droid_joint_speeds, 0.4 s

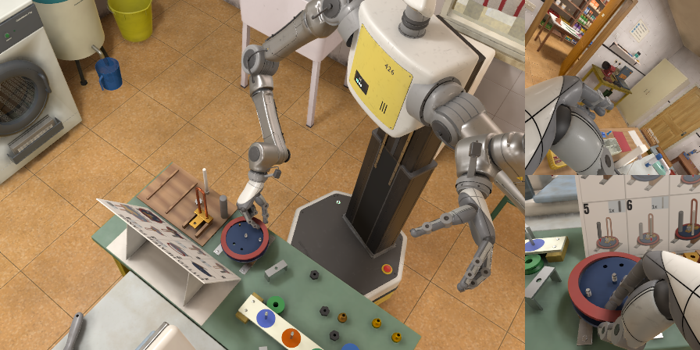R joints 25 35 -78 100 -3 -37 107, 472 7 864, -13 57 -81, 99 6 -12, 7, tips 16 32 134, 18 63 135, 7 49 68, -11 47 60. L joints -13 78 69 143 -133 106 -44, 397 521 1517, 97 9 -22, 10 -99 5, 104, tips 9 10 133, 25 -112 135, 6 -113 135, -11 -113 131. Torso joints 930. Base. Camera 890 697 2363, -29 -47 -83, -87 48 3

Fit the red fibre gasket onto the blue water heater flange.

[0.00, 0.00, 0.00, -0.01, 0.00, 0.00, 0.00, 0.80, -0.001, -0.006, 0.000, -0.005, 0.031, -0.003, 0.000, -0.004, 0.015, 0.000, -0.005, 0.020, 0.00, 0.00, -0.01, 0.00, -0.01, -0.01, 0.00, 0.00, 0.000, 0.000, 0.000, 0.000, 0.000, 0.000, 0.000, 0.000, 0.000, 0.000, 0.000, 0.000, 0.000, 0.000, 0.000, 0.000]
